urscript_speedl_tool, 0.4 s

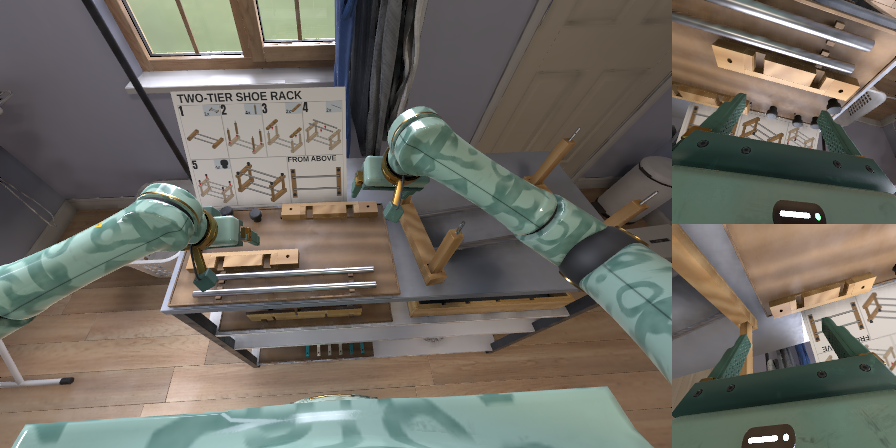R 94 424 396, -11 91 39, -99 -10 -5, 100. L -223 473 301, 2 92 40, -100 5 -6, 100. Base. Camera 595, 0 81 59, 100 0 0

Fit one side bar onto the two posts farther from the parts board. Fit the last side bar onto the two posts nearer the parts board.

speedl(in_tool([-0.044, 0.162, 0.193, 0.16, 0.33, -0.03]), a=5) # right
rq_move(24) # right
speedl(in_tool([0.030, -0.001, 0.059, -0.07, 0.03, 0.01]), a=5) # left
rq_move(23) # left
set_base([0.000, 0.000, 0.000])
